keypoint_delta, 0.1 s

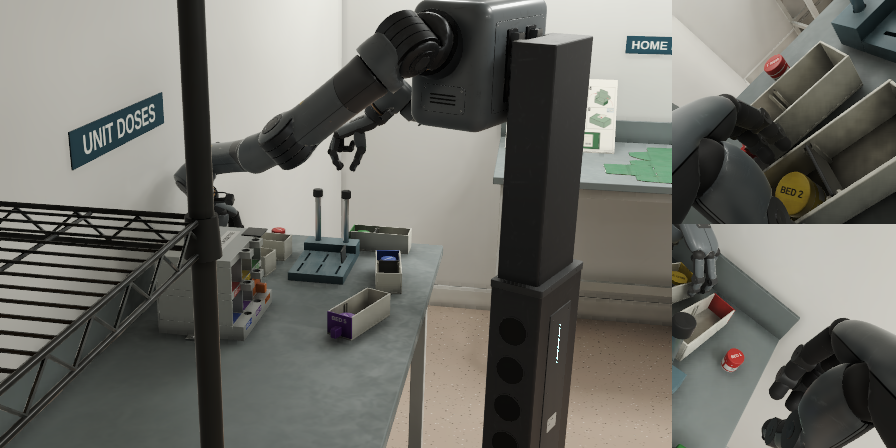R 27 567 2193, -9 100 0, -98 -8 20, 16, tips 17 30 123, 25 63 124, 6 63 124, -13 41 66. L -262 721 2011, 0 100 0, -38 -1 -93, 71, tips 17 -3 124, 28 -91 125, 6 -91 125, -13 -40 67. Base. Camera 771, 0 31 95, 100 0 0

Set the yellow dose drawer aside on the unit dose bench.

R500500500504500498496499500t500500500i500499500m500500500r500499499 L500509500497501495501501504t500500500i500501500m500500500r500501500 B500500500
